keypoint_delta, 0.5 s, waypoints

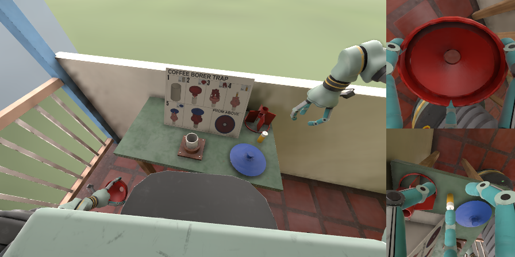R 464 414 378, 0 100 -1, -46 -1 -89, 51, tips 0 -34 147, 29 17 146, -29 16 146. L -472 874 183, 15 87 48, 24 -50 83, 142, tips 0 80 146, 67 -37 147, -71 -39 146. Base. Camera 1398, 0 79 61, 100 0 0

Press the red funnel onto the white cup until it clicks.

R418506603501499505497500497t500499499i500500500m500500500 L458362581481572442481479435t497464505i467521504m546533503 B500500500
